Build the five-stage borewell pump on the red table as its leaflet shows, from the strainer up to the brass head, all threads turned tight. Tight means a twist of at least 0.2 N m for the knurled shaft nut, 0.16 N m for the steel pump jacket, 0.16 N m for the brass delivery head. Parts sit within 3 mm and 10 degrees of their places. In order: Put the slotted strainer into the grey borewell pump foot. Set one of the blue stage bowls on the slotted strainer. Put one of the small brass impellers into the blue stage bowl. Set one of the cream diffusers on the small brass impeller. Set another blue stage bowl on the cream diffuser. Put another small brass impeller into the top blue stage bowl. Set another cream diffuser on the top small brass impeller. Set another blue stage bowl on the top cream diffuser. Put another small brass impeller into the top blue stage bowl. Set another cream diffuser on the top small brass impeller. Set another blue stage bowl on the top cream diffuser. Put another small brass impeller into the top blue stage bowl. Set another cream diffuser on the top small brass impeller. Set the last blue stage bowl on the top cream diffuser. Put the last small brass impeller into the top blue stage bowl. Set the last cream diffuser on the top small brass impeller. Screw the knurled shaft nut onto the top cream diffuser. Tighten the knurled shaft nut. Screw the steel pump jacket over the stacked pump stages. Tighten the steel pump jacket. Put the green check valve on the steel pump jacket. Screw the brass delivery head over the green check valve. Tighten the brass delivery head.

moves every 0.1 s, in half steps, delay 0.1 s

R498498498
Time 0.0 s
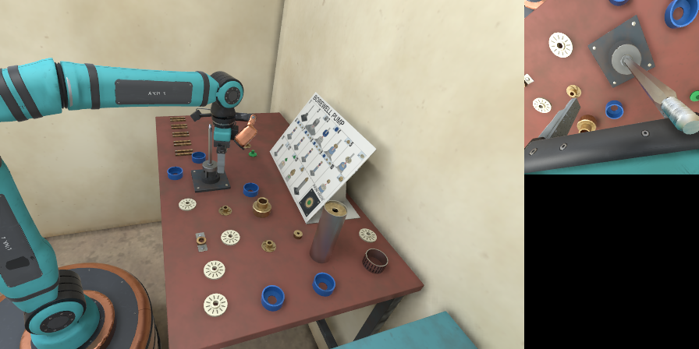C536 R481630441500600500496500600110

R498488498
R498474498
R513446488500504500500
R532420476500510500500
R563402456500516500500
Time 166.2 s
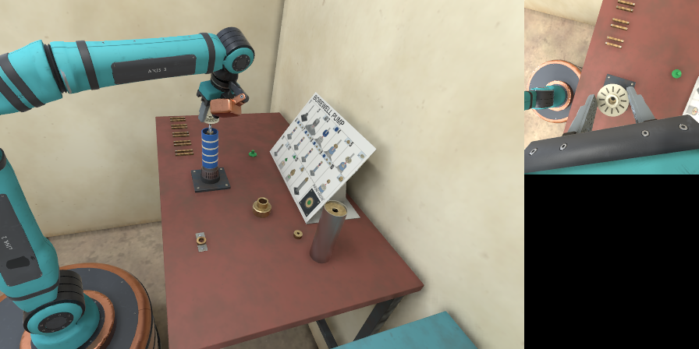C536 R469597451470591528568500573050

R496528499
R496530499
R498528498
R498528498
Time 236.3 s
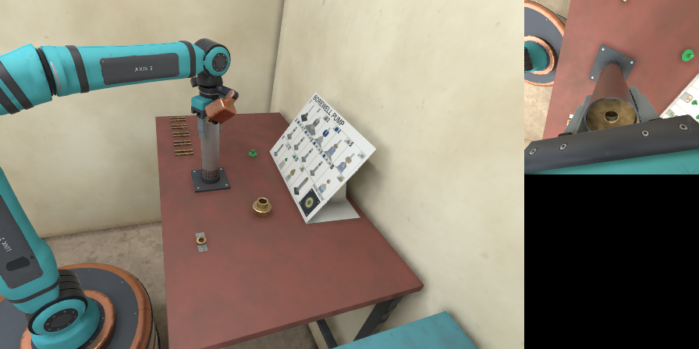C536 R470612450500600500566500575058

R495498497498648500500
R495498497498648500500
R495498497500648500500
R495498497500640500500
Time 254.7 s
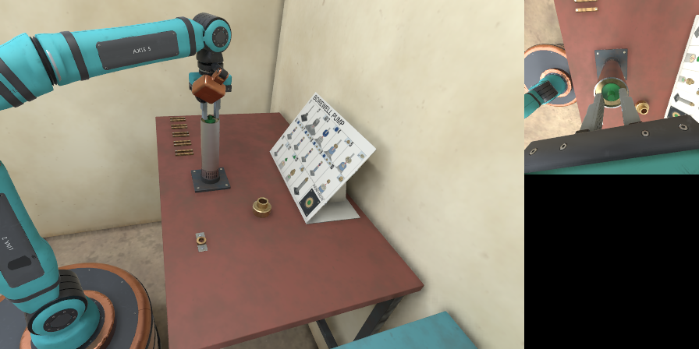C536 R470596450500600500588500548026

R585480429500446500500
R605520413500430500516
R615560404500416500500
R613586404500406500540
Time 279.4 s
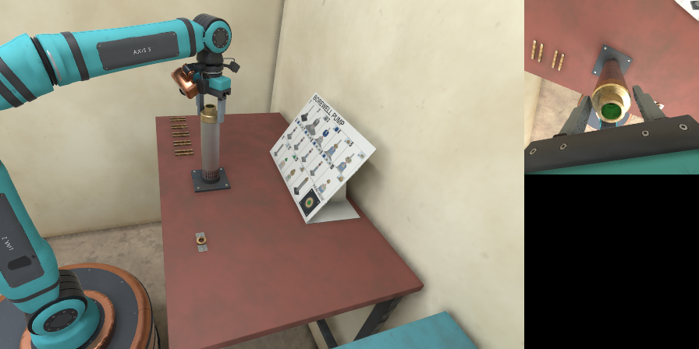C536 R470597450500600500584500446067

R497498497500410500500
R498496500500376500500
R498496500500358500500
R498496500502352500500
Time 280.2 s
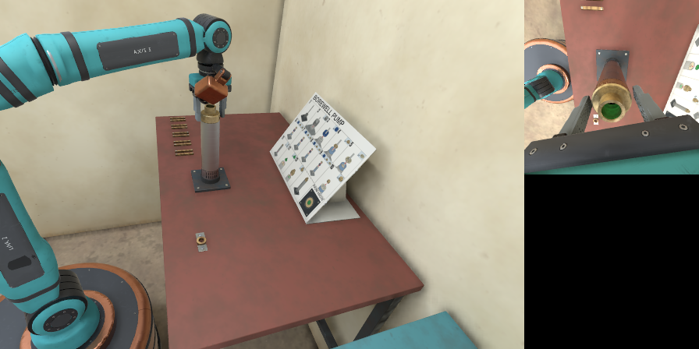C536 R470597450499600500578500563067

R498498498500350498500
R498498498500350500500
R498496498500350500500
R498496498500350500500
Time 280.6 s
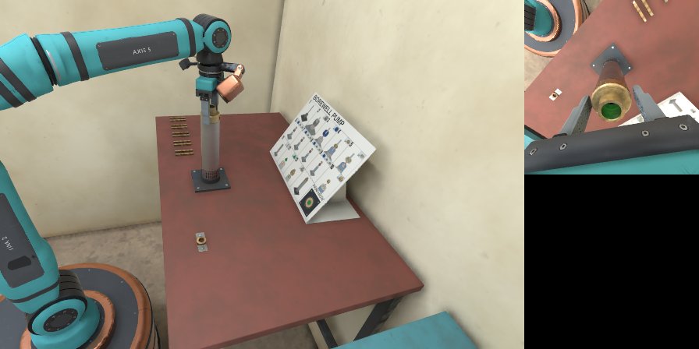C536 R470597450500600500508500600067

R498496498502350500500
R497498497502350500500
R497498497502350500500
R497498497502350500500
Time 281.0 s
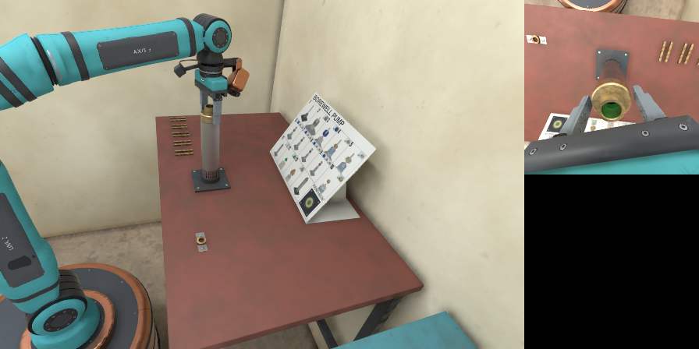C536 R470597450500600500433500574067

R498498498500350500500
R498498498500350500500
R498496498500350500500
R498496498502350500500
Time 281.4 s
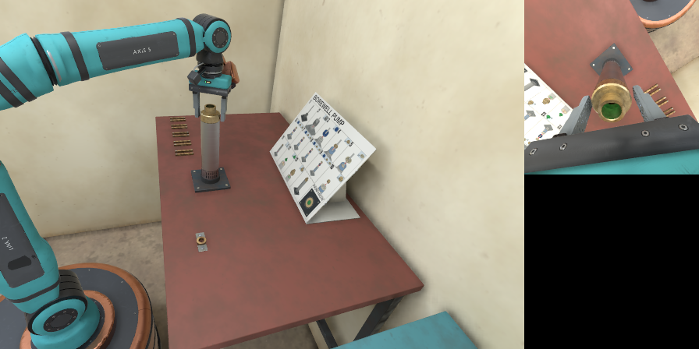C536 R470597450500600499400500503067

R498496498502350500500
R498498498502350500500
R498498498500350500500
R498498500500352500500
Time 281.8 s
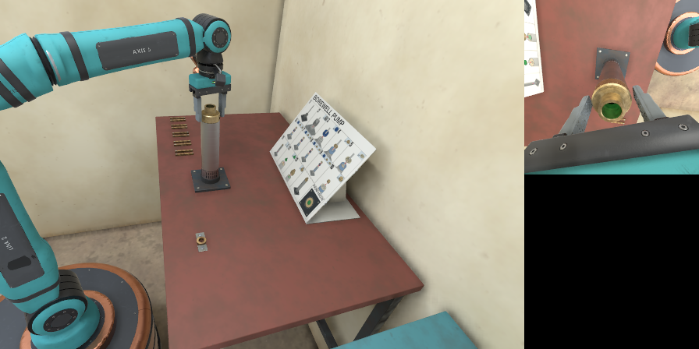C536 R470597450500600500429500430067

R498498500500386500500
R496498499500430500482
R497498497
R497496497500490500500
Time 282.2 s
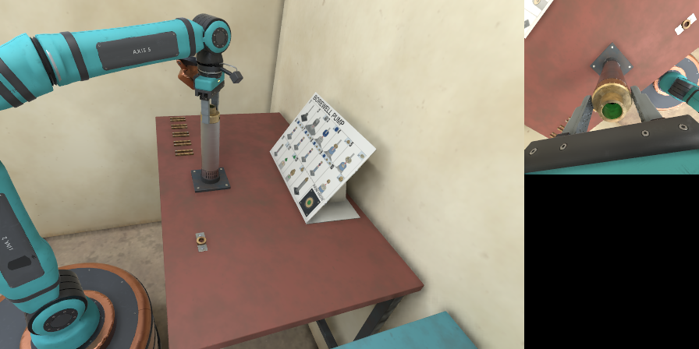C536 R470597450500600500478500402061

hold
hold
hold
R498498498500544500500
R498498498500588500500
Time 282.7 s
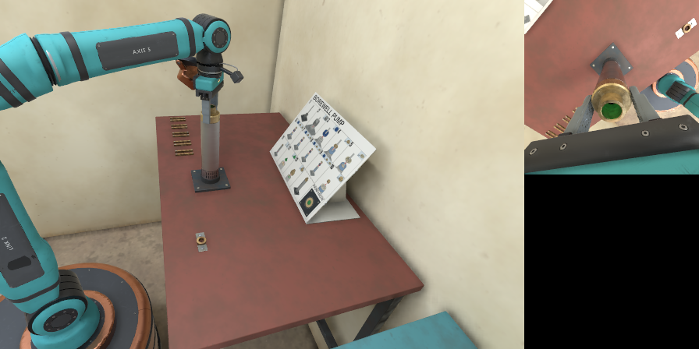C536 R470597450500600500482500402057

R498498498500624500500
R498498498500638500500
R498498498500642500500
R498498498500644500500
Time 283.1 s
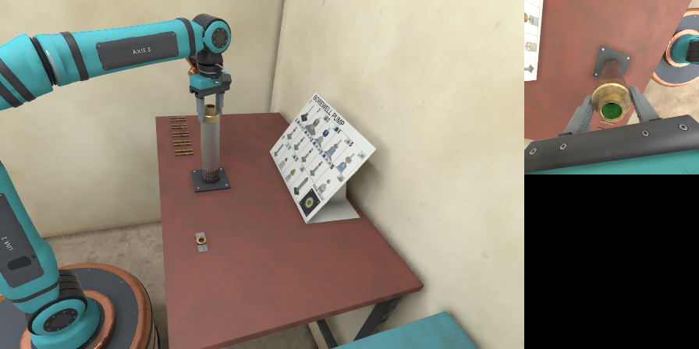C536 R470597450500600500428500431057

R498498498500646500500
R498498498500646500500
R498498498500646500500
R498498498500646500500
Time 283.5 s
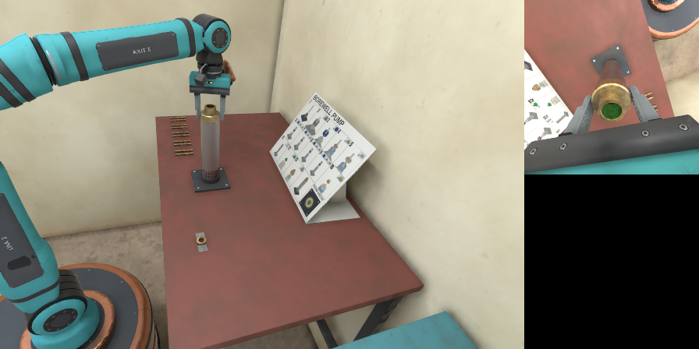C536 R470597450500600500400500502057

R498498498500646500500
R498498498500646500500
R498498498500644500500
R498498498500644500500
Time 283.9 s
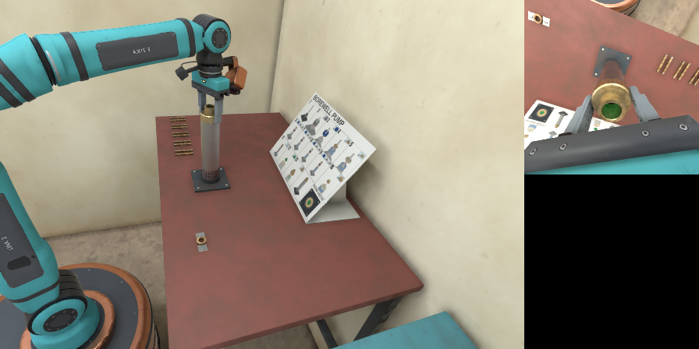C536 R470597450500600500431500572057

R498498498500644500500
R498498498500646500500
R498498498500646500500
R498498498500646500500
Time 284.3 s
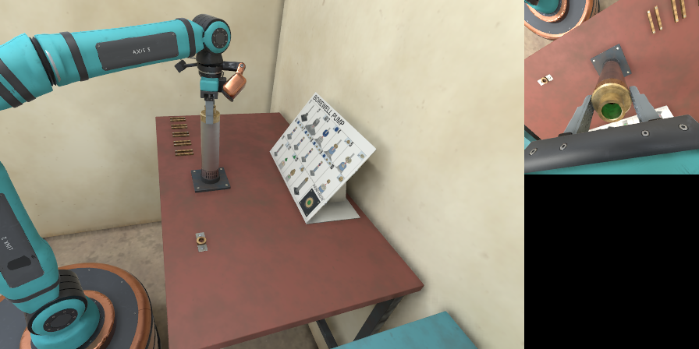C536 R470597450500600500502500600057

R498498498500646500500
R498498498500644500500
R498498498500644500500
R498498498500642500500
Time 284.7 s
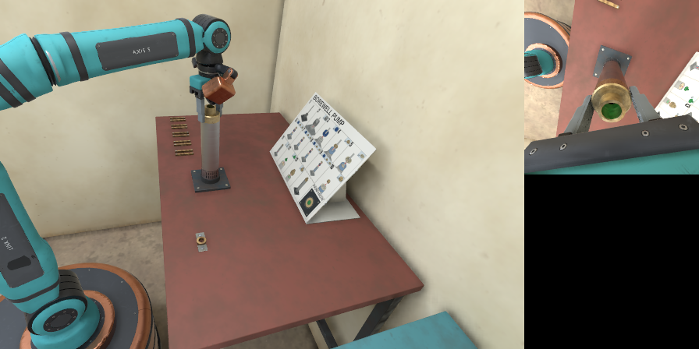C536 R470597450500600500572500570057

R498498498500626500500
R498498498500604500500
R498498498500580500500
R498498498500562500500
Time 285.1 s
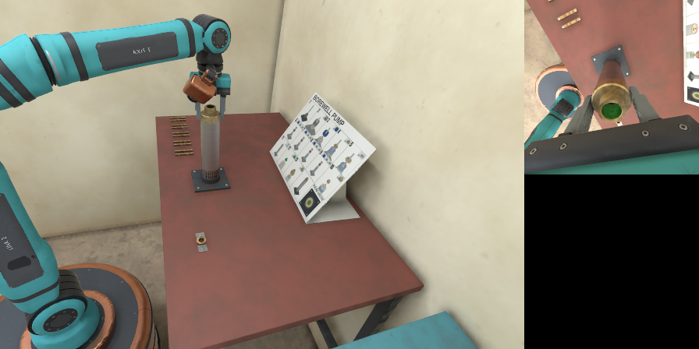C536 R470597450500600500599500511057

R498498498500544500500
R498498498500532500500
hold
hold
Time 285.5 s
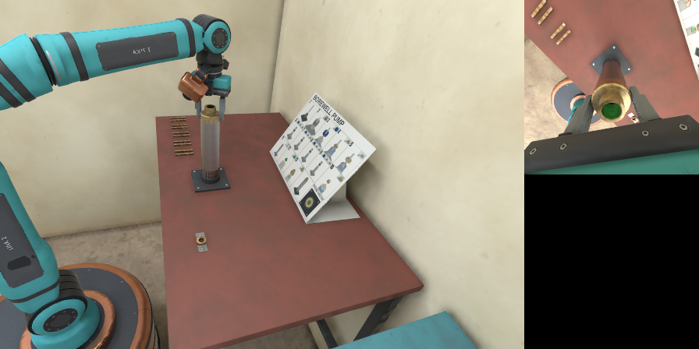C536 R470597450500600500599500488058

hold
hold
hold
R498498500500504500514
hold
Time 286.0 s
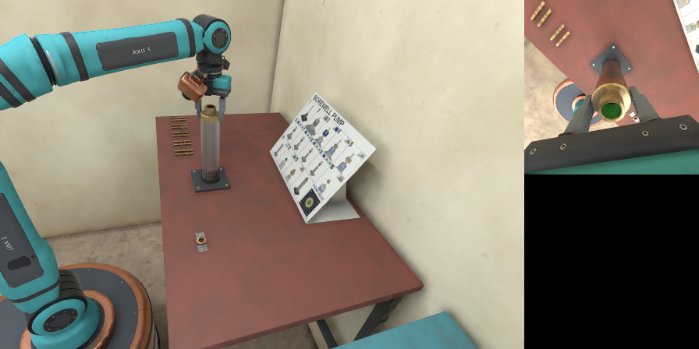C536 R470597450500600500599500486058

hold
R497496497
hold
hold
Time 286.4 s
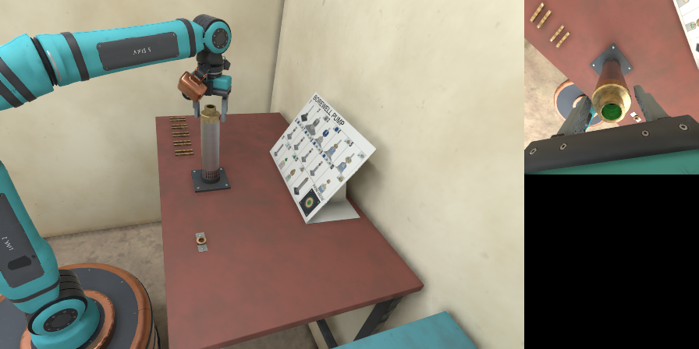C536 R470597450500600500599500484071

hold
R498482498
R498462498
R498432498
R498404498
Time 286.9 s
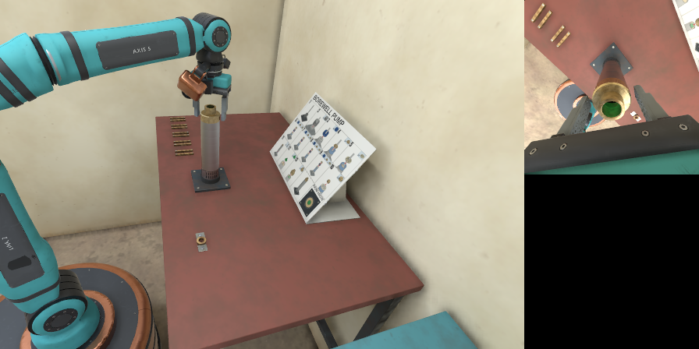C536 R470596450500600500599500484071

R497378497
R497366497
R498380498
R498406498
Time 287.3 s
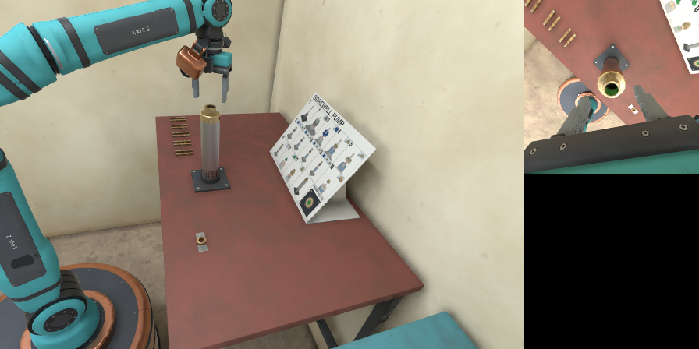C536 R470582450500600500599500484071

R498442498
hold
hold
hold
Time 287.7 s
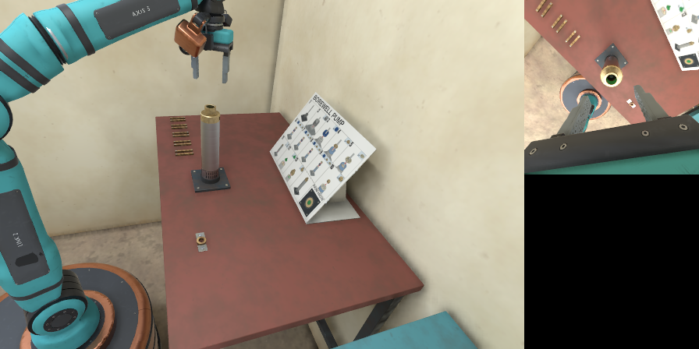C536 R470568450500600500599500484071

hold
hold
hold
hold
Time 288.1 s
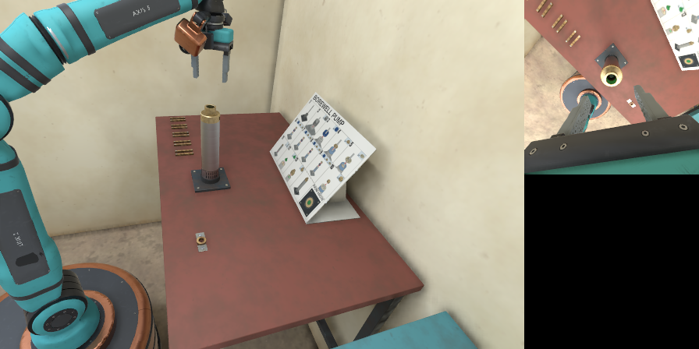C536 R470568450500600500599500484071

hold
hold
hold
hold
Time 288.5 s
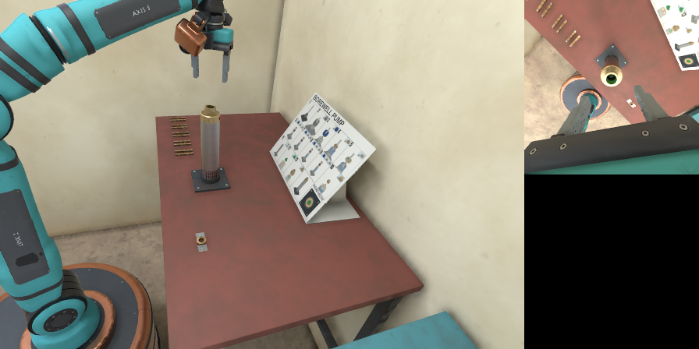C536 R470568450500600500599500484071

done
